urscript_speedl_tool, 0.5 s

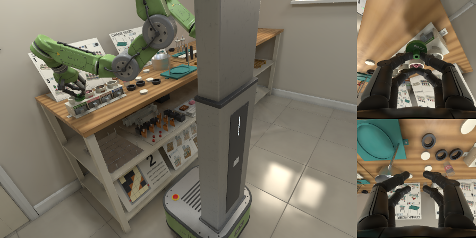R -147 261 1250, -32 90 30, -69 0 -73, 27, tips 18 -21 146, 18 21 147, -18 22 147, -18 -21 147. L -502 357 879, -2 89 46, -100 0 -5, 9, tips 19 12 146, 18 -13 145, -18 -6 144, -18 6 144. Base. Camera 1333, -5 53 85, 100 9 0

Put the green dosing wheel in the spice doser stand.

speedl(in_tool([0.000, 0.000, 0.000, 0.00, 0.00, 0.00]), a=5) # right
rq_move(201) # right
set_thumb([0.000, 0.000, 0.000]) # right
set_index([0.000, 0.000, 0.000]) # right
set_middle([0.000, 0.000, 0.000]) # right
set_ring([0.000, 0.000, 0.000]) # right
speedl(in_tool([-0.079, 0.090, 0.000, -0.71, -0.25, -1.12]), a=5) # left
rq_move(255) # left
set_thumb([0.000, 0.000, 0.000]) # left
set_index([0.000, 0.000, 0.000]) # left
set_middle([0.000, 0.000, 0.000]) # left
set_ring([0.000, 0.000, 0.000]) # left
set_base([0.000, 0.000, 0.000])
